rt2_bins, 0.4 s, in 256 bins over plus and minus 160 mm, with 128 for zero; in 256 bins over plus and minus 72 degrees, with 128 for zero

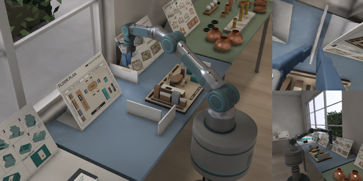R 756 -228 133, 6 -1 -100, 0 -100 1, 19. Base. Camera -412 1600 1463, 42 -69 -58, -86 -51 -1

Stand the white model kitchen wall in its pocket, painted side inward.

0 128 128 117 128 128 128 201 128 128 128
